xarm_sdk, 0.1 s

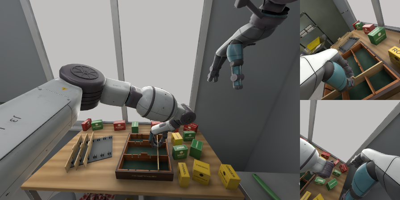R 610 -253 1386, 0 0 -100, 100 0 0, 119, tips 21 -14 152, 30 130 154, 6 130 155. L 702 -24 994, -1 7 -100, -1 -100 -6, 0, tips 22 -48 153, 30 -67 154, 6 -67 154. Base. Head 2 20. Camera 226 4 1443, 94 4 -34, 4 -100 0
right.set_servo_cartesian([609.6, -252.5, 1386.3, -179.9, 0.0, 90.0])
right.set_gripper_position(850)
right.move_thumb(21.3, -13.6, 151.9)
right.move_index(30.0, 129.6, 153.6)
right.move_middle(5.7, 130.2, 154.5)
left.set_servo_cartesian([701.7, -24.4, 993.7, -176.3, 0.8, -0.5])
left.set_gripper_position(0)
left.move_thumb(21.6, -47.6, 152.7)
left.move_index(30.3, -66.8, 153.9)
left.move_middle(5.8, -67.3, 154.1)
base.move(0.0, 0.0, 0.0)
head.move(2.2, 19.7)

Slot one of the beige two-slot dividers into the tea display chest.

right.set_servo_cartesian([609.8, -252.6, 1386.3, -179.9, 0.0, 90.0])
right.move_thumb(21.2, -13.5, 151.9)
left.set_servo_cartesian([701.9, -24.4, 981.2, -176.3, 0.8, -0.5])
left.move_thumb(22.5, -59.9, 148.5)
left.move_index(29.8, -58.3, 150.5)
left.move_middle(6.1, -63.4, 152.2)
base.move(0.1, 0.0, 0.0)
